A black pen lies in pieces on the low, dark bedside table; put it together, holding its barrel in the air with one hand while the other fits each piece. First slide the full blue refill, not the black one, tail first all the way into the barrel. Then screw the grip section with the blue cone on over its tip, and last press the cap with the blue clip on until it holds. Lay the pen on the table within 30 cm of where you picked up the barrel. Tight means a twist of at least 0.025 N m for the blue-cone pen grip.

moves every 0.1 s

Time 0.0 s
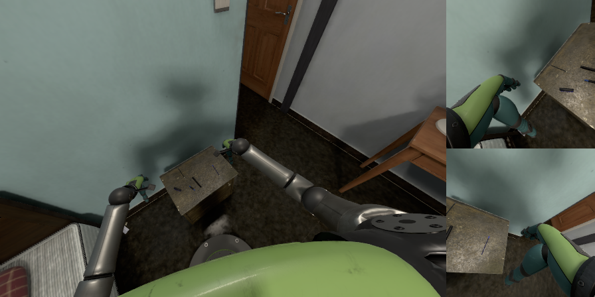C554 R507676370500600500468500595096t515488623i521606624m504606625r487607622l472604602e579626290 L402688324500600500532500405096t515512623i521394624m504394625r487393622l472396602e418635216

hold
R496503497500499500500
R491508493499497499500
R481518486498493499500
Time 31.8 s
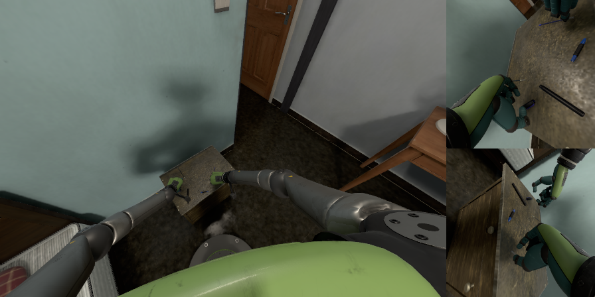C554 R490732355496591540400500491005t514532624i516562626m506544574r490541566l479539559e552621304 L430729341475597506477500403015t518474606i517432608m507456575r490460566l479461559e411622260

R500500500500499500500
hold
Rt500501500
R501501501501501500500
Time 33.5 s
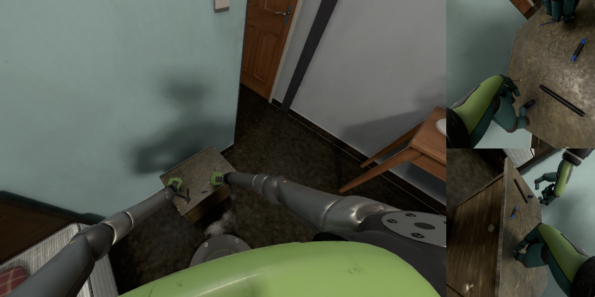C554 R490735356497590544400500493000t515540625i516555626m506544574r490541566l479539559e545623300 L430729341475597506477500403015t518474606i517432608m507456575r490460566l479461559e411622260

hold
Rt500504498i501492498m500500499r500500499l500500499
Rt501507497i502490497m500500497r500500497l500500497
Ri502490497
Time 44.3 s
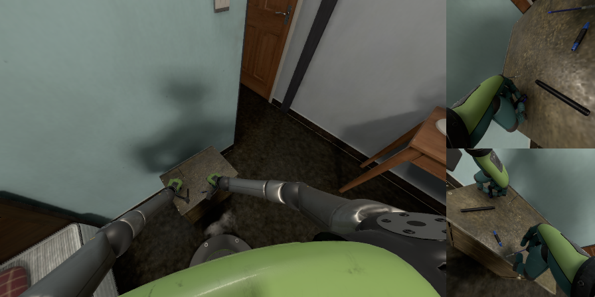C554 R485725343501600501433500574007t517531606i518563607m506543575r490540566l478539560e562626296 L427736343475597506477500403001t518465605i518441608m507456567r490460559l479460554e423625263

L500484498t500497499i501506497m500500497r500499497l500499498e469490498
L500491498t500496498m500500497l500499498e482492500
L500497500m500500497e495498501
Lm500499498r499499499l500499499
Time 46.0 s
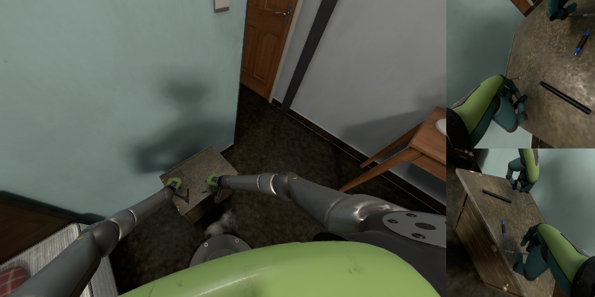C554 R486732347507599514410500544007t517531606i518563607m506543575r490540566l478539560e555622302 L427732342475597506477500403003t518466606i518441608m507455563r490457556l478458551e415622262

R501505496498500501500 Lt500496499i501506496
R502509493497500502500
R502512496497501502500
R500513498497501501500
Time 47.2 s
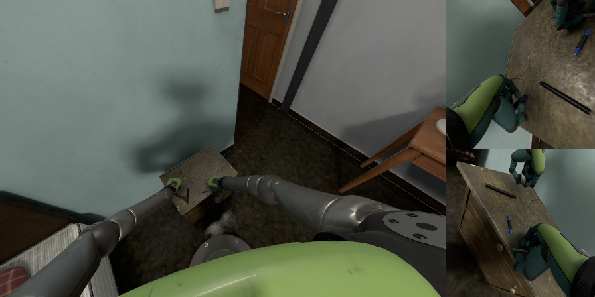C554 R486739346505599509411500545007t517531606i518563607m506543575r490540566l478539560e541623299 L427732342475597506477500403003t518466606i518441607m507455563r490457556l478458551e415622262

R500506502
R499503502
Ri499502502
Ri499502503
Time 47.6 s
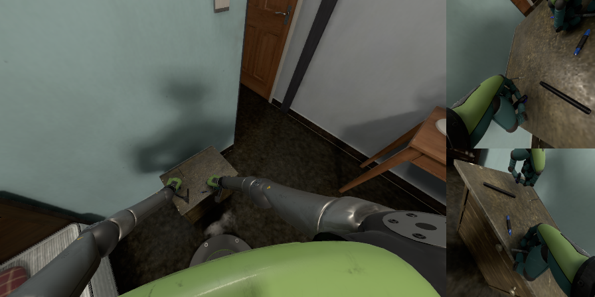C554 R486740348504599509411500545006t518531605i518561605m506543575r490540566l478539560e534623296 L427732342475597506477500403003t518466606i518441607m507455563r490457556l478458551e415622262

Rt500499502
Rt500501502i499500503
R502503497t500504501i500498502
R503502496i500497502
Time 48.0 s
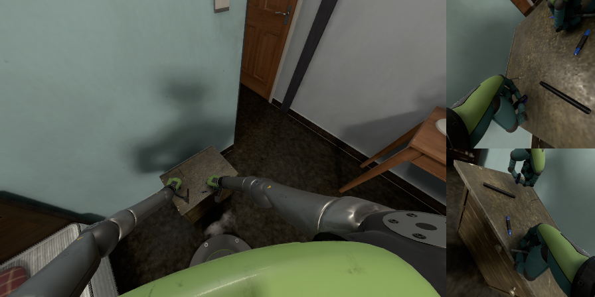C554 R485740348504599509411500545003t517533606i518560607m506543575r490540566l478539560e534623297 L427732342475597506477500403003t518466606i518441607m507455563r490457556l478458551e415622263

R503502496t500504500i500497501
Rt500503500i500496501
Ri500496501
Rt500502500i500496501
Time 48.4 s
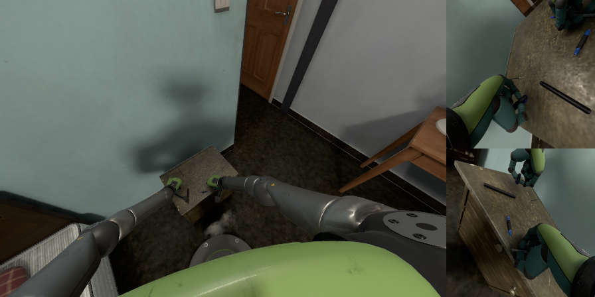C554 R486740347504599509411500545000t517537606i519557607m506543575r490540566l478539560e537623298 L427732342475597506477500403003t518466606i518441607m507455563r490457556l478458551e415622262

Rt500502500i500496501
Rt500502500i500496500
Rt500502500i500496500
Rt500499500i500500501
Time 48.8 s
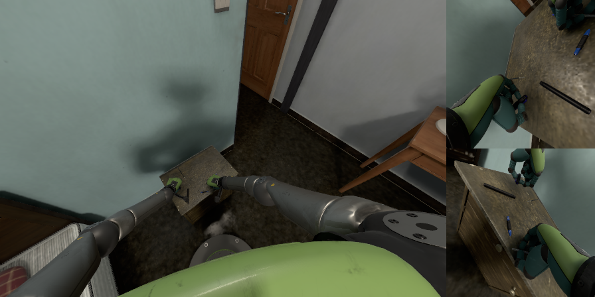C554 R485740347504599509411500545000t517538607i519555607m506543575r490540566l478539560e537623298 L427732342475597506477500403003t518466606i518441607m507455563r490457556l478458551e415622262

Rt500502498i500498499m500500499r500500499l500500499
Rt501503498i501497499m500500497r500500497l500500497
Rl501500497
R502502497t501503499i501497499m500500497r500500497
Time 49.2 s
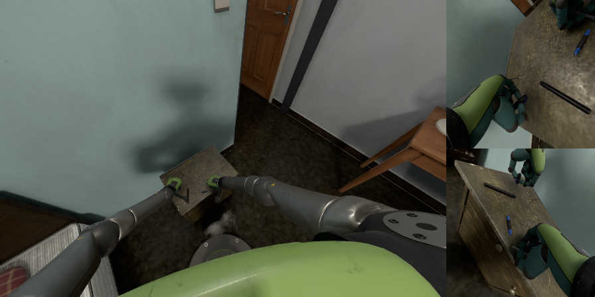C554 R486740347504599509411500545000t518539605i519554607m506543572r490540563l479539557e537623298 L427732342475597506477500403003t518466606i518441607m507455563r490457556l478458551e415622262

R502501496t500504498i500496499m500500497r500500497l501501498
R501501497500502500500m500500497l500500498
R500501499499504500500t500505497i500495498m500500497r500500497l500500498
R499501500499508501500t501507497i501494498m500500497l500500498
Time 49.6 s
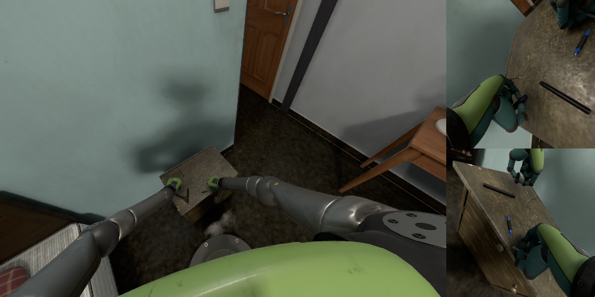C554 R486740347505600509412500548000t517538606i519554607m506544569r490540561l479540555e540623299 L427732342475597506477500403003t518466606i518441607m507455563r490457556l478458551e415622262

R497501501498512501500t501507496i501494497m500500497r500501498l500501498
R497501501498514501500t501508496i501493497m500500497r500501498l500501498
R496501502498515501500t501509495i501493496m500500497l500501498
R496500502498515502500m500501498r499501498
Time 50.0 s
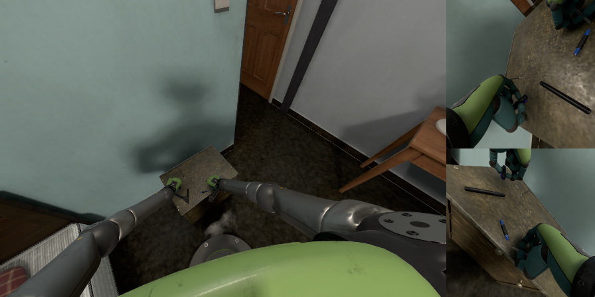C554 R484740347504600505423500564000t517538606i519553607m506544565r490541558l478541553e540626294 L427732342475597506477500403003t518466606i518441607m507455563r490457556l478458551e414622262

R497500502498515502500
R498501503499515501500
R497501503499515501500m500501499r500501499l500501499
R497501502498514502500e488500493
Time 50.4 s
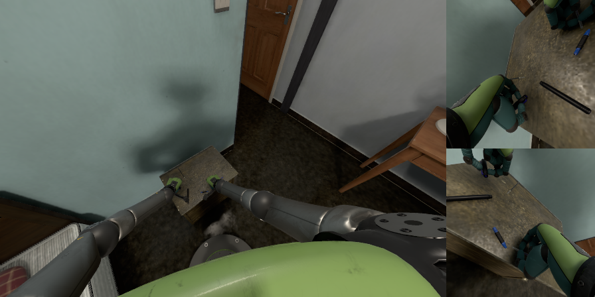C554 R483740348502600502440500580000t517538606i519553607m506545564r490542557l478541552e535628288 L427732342475597506477500403003t518466606i518441607m507455563r490457556l478458551e415622262

R498500501499513502500e491499497
R499500502500510501500
R499500501500507501500
hold
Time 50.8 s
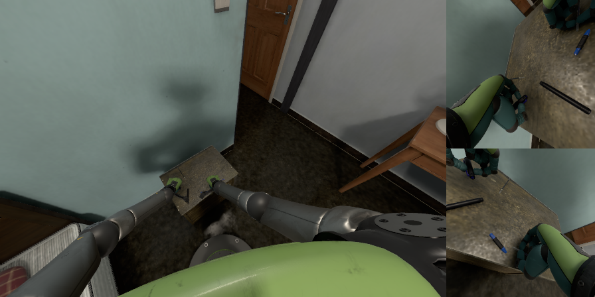C554 R482740348499600500453500588000t517538606i519553607m506545563r490542556l478542551e531628286 L427732342475597506477500403003t518466606i518441607m507455563r490457556l478458551e415622262

hold
hold
R498501497500503499500
R496501494500505499500
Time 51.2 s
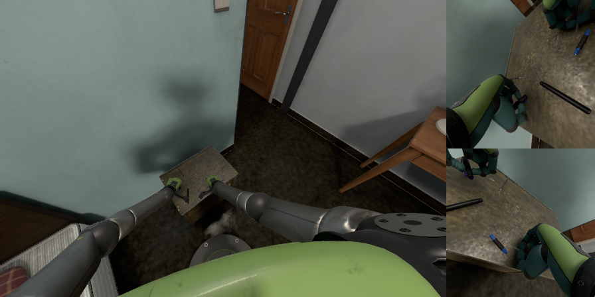C554 R481740347500600500456500590000t517538606i519553607m506545563r490542556l478542551e531628286 L427732342475597506477500403003t518466606i518441607m507455563r490457556l478458551e414622262

R496501494500504500500
hold
hold
Rt502509496r500501499
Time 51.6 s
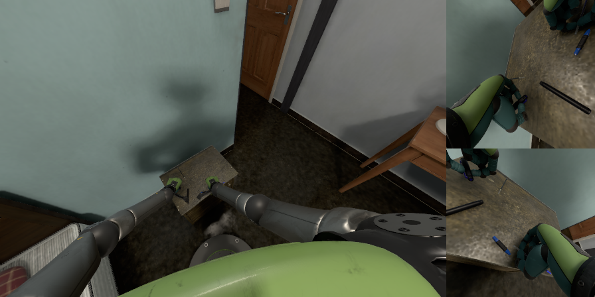C554 R480740347500600500458499591000t517539606i519553607m506545563r490543556l478542551e530628285 L427732342475597506477500403003t518466606i518441607m507455563r490457556l478458551e415622262

Rt501507497i501495498
Rt500502499i500498499r499500500e505500502
R500500499t499499500i500501500r500499501e506501503
Rt499498500
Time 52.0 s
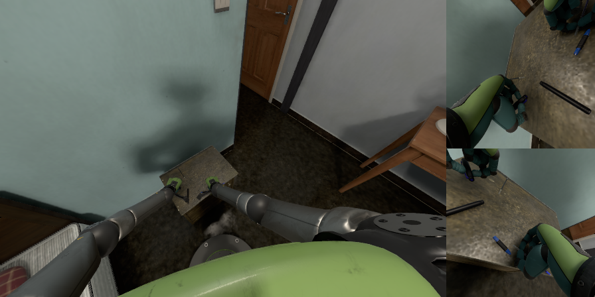C554 R481740346500600501458500591000t518538606i519554607m506545563r490542556l478542551e531628285 L427732342475597506477500403003t518466606i518441607m507455563r490457556l478458551e415622262

R501500500t500497500i500502500
Rt500497500i500503500
Rt500494501i499507500m500499502r500500501l500499501 Lt499495498
Rt500494501i499508500m500499505r500499504
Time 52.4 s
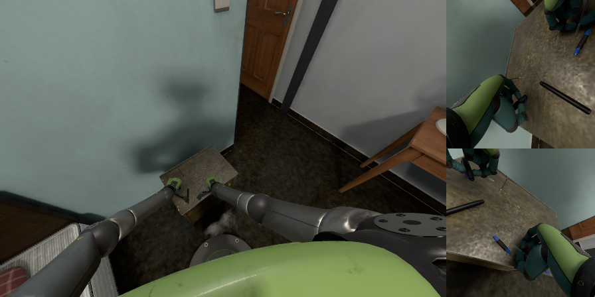C554 R481740346500600500458500591003t517534606i519558607m506545564r490542557l478541551e532629285 L427732342475597506477500403003t517466607i518441607m507455563r490457556l478458551e415622262

Ri499506501m500498507l501498505
Rt500497500m500499507r500497504l501499503
Rt500498500m500500506r500499505l501499506
Rt500498500
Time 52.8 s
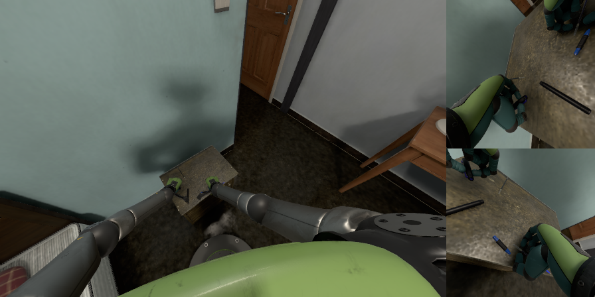C554 R481740346500600500458500591008t517530606i518563607m507543572r490540563l479540557e532629285 L427732342475597506477500403003t517466607i518441607m507455563r490457556l478458551e415622262

Rt500499500r500501503l500499504
Rt500501500i500499500m500500501r500500502
Rt501505499i501496499m500500499r500500499l500500499
Rt501508497i501493497m500500497r500500497l501500497
Rt501508497i501493497
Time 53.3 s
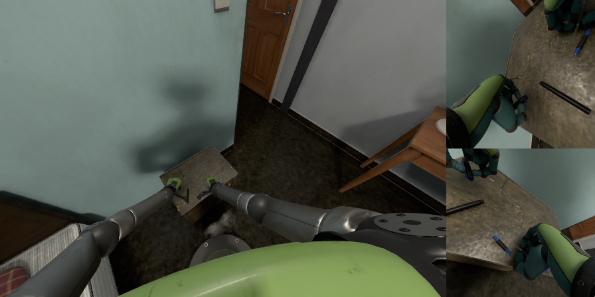C554 R481740346500600500458500591002t518534605i519559606m507544572r490540564l479539558e532629285 L427732342475597506477500403003t517466607i518441607m507455563r490457556l478458551e415622262

Rt500498501i499504501m500500502r500500502l500500502 L500500499
R500496501i499506503m500500502r500500502l500500502 L497496497500499500500
R501491501r500500502 L493492494500497500500
R505484502500502500500m500500501r500500501l500500501 L486489486500492500500
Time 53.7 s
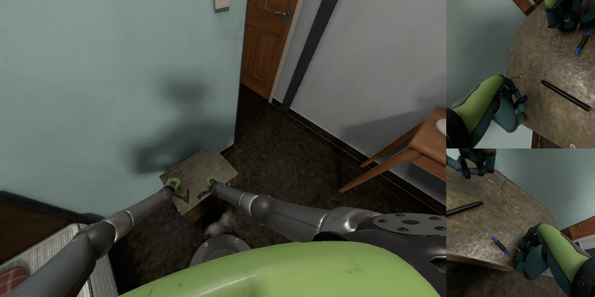C554 R481738346500600500458500591005t518533606i518562608m507544573r490540565l479539559e536630284 L426730341475597506479500402003t517466607i518441607m507455563r490457556l478458551e411621261

R512477504500505501500e541509496 L484488477500486499500
R525475507499511502500 L498490474500481499500
R537475510499517502500 L519494476500478500500t500493497i501507496
R544475514499521503500 L538497481500478500500t501492496i502508495
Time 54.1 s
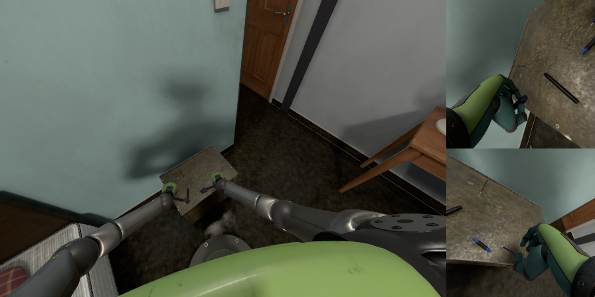C554 R491728349498600500473500596006t518532606i518562608m507543574r490540566l478539560e555634281 L426726330475597499505500400003t517466606i518441607m507455563r490457556l478458551e405623251

R543478515499521503500 L550499488500480500500t501491495i502510494e534517500
R533484512500515502500 L558502496500484500500t501489495i502511494e543515509
R520490507500509501500 L559504501500488500500t501488494i502512492e550513512
R510496503500505500500 L552508502500491500500t501493497i502509495e550509512
